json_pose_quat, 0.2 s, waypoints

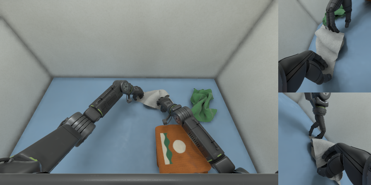R 484 -130 835, 24 11 -97, 88 40 26, 27, tips 13 20 104, 18 59 105, 3 59 106, -11 59 102, -23 61 92. L 565 5 812, 1 0 -100, -50 87 0, 19, tips 13 -23 104, 17 -54 105, 3 -55 105, -11 -56 102, -23 -58 92. Base. Head 0 54. Camera 122 -1 1498, 58 0 -81, 0 -100 0
{"right": {"position": [0.484, -0.130, 0.835], "rotation": [0.071, 0.535, 0.835, 0.110], "gripper": 0.027, "thumb": [0.013, 0.020, 0.104], "index": [0.018, 0.059, 0.105], "middle": [0.003, 0.059, 0.106], "ring": [-0.011, 0.059, 0.102], "little": [-0.023, 0.061, 0.092]}, "left": {"position": [0.565, 0.005, 0.812], "rotation": [0.003, -0.258, 0.966, -0.001], "gripper": 0.019, "thumb": [0.013, -0.023, 0.104], "index": [0.017, -0.054, 0.105], "middle": [0.003, -0.055, 0.105], "ring": [-0.011, -0.056, 0.102], "little": [-0.023, -0.058, 0.092]}, "base": [0.000, 0.000, 0.000], "head": [0.000, 0.951]}

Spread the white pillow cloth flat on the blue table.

{"right": {"position": [0.486, -0.131, 0.833], "rotation": [0.069, 0.533, 0.837, 0.105], "gripper": 0.028, "thumb": [0.013, 0.019, 0.104], "index": [0.018, 0.060, 0.105], "middle": [0.003, 0.060, 0.105], "ring": [-0.012, 0.059, 0.102]}, "left": {"position": [0.564, 0.006, 0.809], "rotation": [-0.002, -0.259, 0.966, 0.001], "gripper": 0.011, "thumb": [0.014, -0.030, 0.102], "index": [0.017, -0.051, 0.104], "middle": [0.003, -0.054, 0.105], "ring": [-0.011, -0.050, 0.102], "little": [-0.023, -0.053, 0.092]}, "head": [0.005, 0.953]}
